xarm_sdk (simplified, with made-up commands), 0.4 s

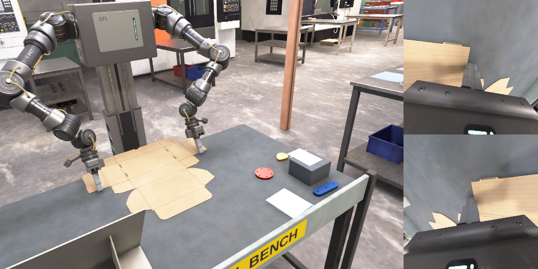R 491 -299 15, 44 0 -90, -90 0 -44, 0. L 490 187 15, 44 0 -90, 90 0 44, 0. Base. Camera 1476 -388 680, -77 46 -45, 53 84 -5
right.set_servo_cartesian([491.3, -298.6, 15.0, -153.8, 0.0, -90.0])
right.set_gripper_position(0)
left.set_servo_cartesian([489.9, 187.4, 14.9, 154.0, 0.0, 90.1])
left.set_gripper_position(0)
base.move(0.0, 0.0, 0.0)

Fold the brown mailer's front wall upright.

right.set_servo_cartesian([475.0, -292.4, 64.7, -158.7, 1.2, -89.8])
left.set_servo_cartesian([460.0, 173.7, 62.7, 158.7, 5.3, 92.2])
left.set_gripper_position(259)
base.move(0.1, 0.0, 0.0)
